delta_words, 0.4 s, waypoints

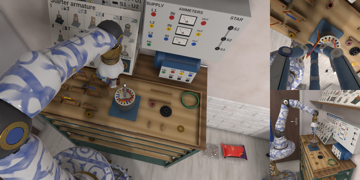R -69 597 365, -6 100 2, 98 6 -19, 0, tips 0 -14 145, 6 1 145, -5 1 146. Base. Camera 797, 4 87 48, 100 -4 0

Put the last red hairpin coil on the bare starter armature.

R right 34 down 1 near 11 tipnear 1 cw 11 open 6t500511494i482491487m518491486
